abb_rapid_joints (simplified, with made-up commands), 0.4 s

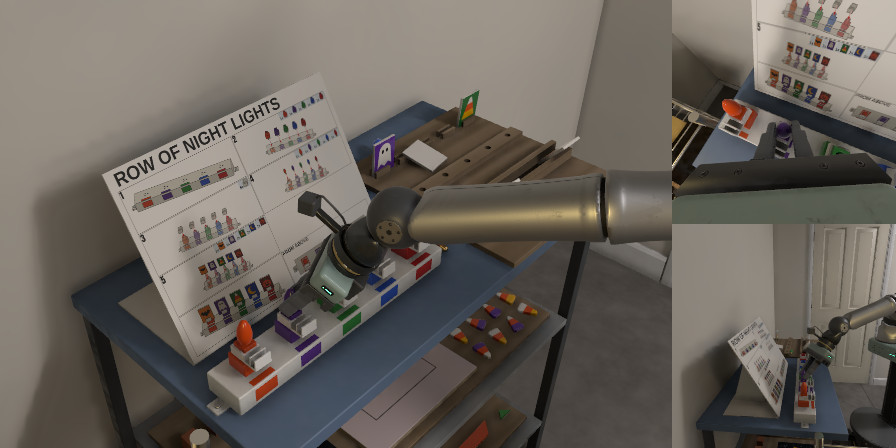R joints -48 67 -55 63 57 33 -6, 797 270 960, 64 2 -77, 3 -100 -1, 21. Torso joints 538. Base. Camera 493 1015 1703, 24 -76 -61, -95 -30 0
MoveAbsJ [-48.0,67.2,-55.1,62.9,57.0,33.4,-6.4], v10, fine, tool0;
g_MoveTo 21.1;
Set_torso [538.0];
Set_base [0.0,0.0,0.0];

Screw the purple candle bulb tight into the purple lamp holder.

MoveAbsJ [-47.7,80.8,-74.7,41.8,46.3,55.8,43.9], v300, fine, tool0;
g_MoveTo 16.6;
Set_base [0.1,0.0,0.0];
